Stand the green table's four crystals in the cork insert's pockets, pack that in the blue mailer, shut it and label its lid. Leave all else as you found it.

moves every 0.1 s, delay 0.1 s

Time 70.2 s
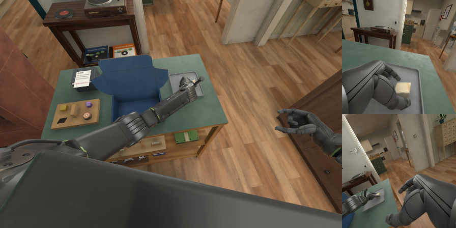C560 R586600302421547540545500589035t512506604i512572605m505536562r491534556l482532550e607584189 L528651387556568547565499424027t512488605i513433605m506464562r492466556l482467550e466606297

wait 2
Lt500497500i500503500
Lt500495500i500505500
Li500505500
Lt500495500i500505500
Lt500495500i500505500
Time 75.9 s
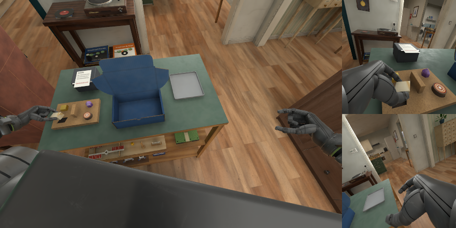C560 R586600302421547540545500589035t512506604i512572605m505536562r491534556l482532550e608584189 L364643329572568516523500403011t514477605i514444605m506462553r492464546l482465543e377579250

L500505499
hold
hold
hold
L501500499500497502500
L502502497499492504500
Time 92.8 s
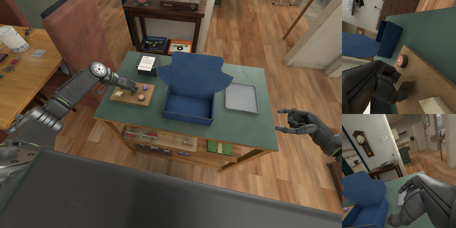C560 R586600302421547540545500589035t512506604i512572605m505536562r491534556l482532550e607584189 L445648373508591541402500520015t513474605i520446605m505448606r492466555l482467550e401593292

Lt500500499i500504500m500500499
Li500505500
Lt500494498i500501499m500503499
Lt501487496i499504498m500506498r500500498l500500499
Lt502481494i498507497m499509497l501500498
Lt502480493i498508497m499509496r500500497
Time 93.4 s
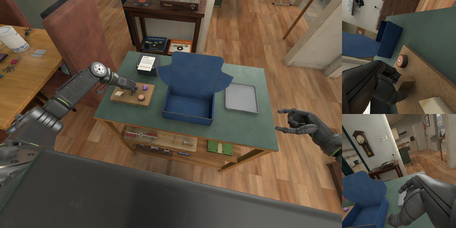C560 R586600302421547540545500589035t512506604i512572605m505536562r491534556l482532550e607584189 L445648373508591541402500520012t513473604i520449605m505449605r492466554l482467549e401593292

L500497499t502482494l501500498
L500486499i499508497r500500498l501500498
L500472499r500500498
L501453497r500500498l500500498
L505441490
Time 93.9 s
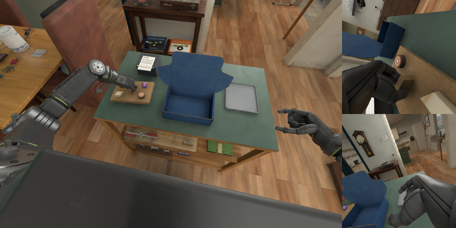C560 R586600302421547540545500589035t512506604i512572605m505536562r491534556l482532550e607584189 L446639372508591541402500520011t515473604i519448605m505450605r492466551l483467546e399591291

L515444476t499482494i499509497r500500498l500500498
L526455462
L537472450
L544485446r500499498l500499499e484492484
L552493450e495501491
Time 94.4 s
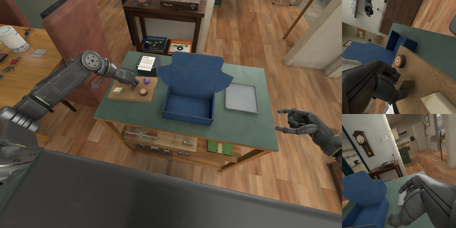C560 R586600302421547540545500589035t512506604i512572605m505536562r491534556l482532550e607584189 L456626359507591542402499520011t514473605i520448605m505450605r492466549l482467544e390584286

L559497457499500499500e507509501
L566497467
L570497476t499482493r499499499l500499499
L572496483
L572496488
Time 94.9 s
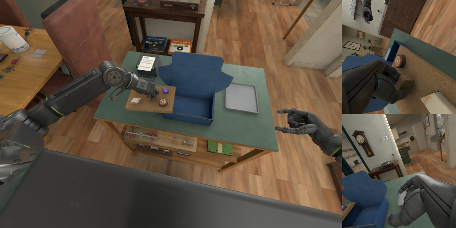C560 R586600302421547540545500589035t512506604i512572605m505536562r491534556l482532550e607584189 L481626346507591541402499519011t514473605i520448605m505450605r491465547l482465543e398591290

L573496492
L572496494
L570496496
L565497498t498482493r500499500
L553500502
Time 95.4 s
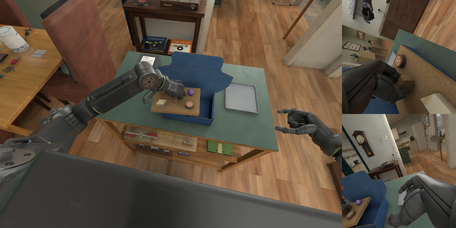C560 R586600302421547540545500589035t512506604i512572605m505536562r491534556l482532550e607584189 L509625345508591541402499519011t513472605i520448605m505449605r491465547l482465543e420600300

L539502505
L523502505
hold
hold
hold
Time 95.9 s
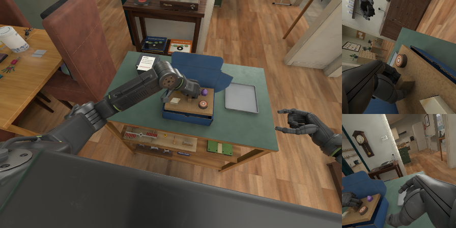C560 R586600302421547540545500589035t512506604i512572605m505536562r491534556l482532550e607584189 L520626346508591541402500520011t512472605i520449605m505449605r491464547l482465543e429601303

hold
hold
hold
hold
L497498499
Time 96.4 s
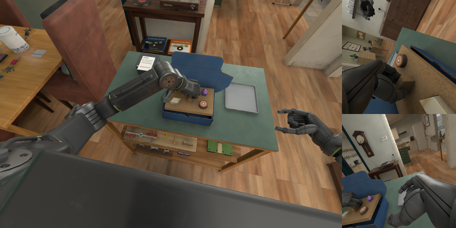C560 R586600302421547540545500589035t512506604i512572605m505536562r491534556l482532550e607584189 L520626346508591541402500520011t512472605i520449605m505449605r491464547l482465543e429601303

hold
hold
hold
hold
L500504500501500502500
L501511501501500503500
